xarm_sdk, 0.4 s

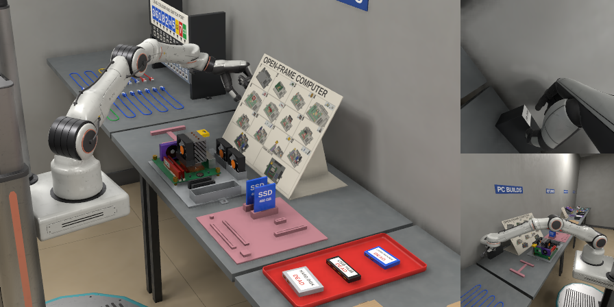R 888 257 902, 29 -51 -81, 93 -4 36, 32, tips 21 29 177, 22 104 178, 9 62 105, -14 57 94, -30 56 85. Base. Camera -630 -1909 1888, 50 76 -42, 84 -55 0
arm.set_servo_cartesian([888.2, 257.1, 902.5, 155.8, 27.6, 75.8])
arm.set_gripper_position(200)
arm.move_thumb(21.5, 29.1, 176.6)
arm.move_index(21.7, 103.5, 178.0)
arm.move_middle(8.8, 61.6, 105.4)
arm.move_ring(-14.5, 57.0, 93.8)
arm.move_little(-30.3, 55.5, 84.9)
base.move(0.0, 0.0, 0.0)

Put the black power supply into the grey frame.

arm.set_servo_cartesian([887.8, 222.7, 885.4, 156.2, 27.0, 76.5])
arm.set_gripper_position(201)
arm.move_thumb(21.5, 29.0, 176.6)
arm.move_index(21.5, 103.7, 178.0)
arm.move_middle(8.7, 62.0, 106.1)
arm.move_ring(-14.6, 57.0, 93.9)
arm.move_little(-30.7, 55.5, 84.6)
base.move(0.0, -0.2, 0.0)
